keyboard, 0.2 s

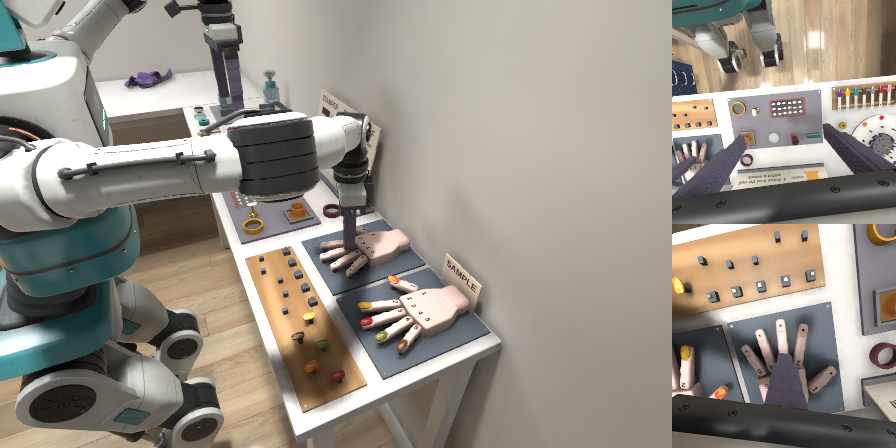R 29 514 630, 1 100 0, -7 0 100, 0. L -251 286 888, 0 100 0, -46 0 89, 128. Base. Camera 556, 0 59 81, 100 0 0

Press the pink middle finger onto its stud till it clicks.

R> a1 r15
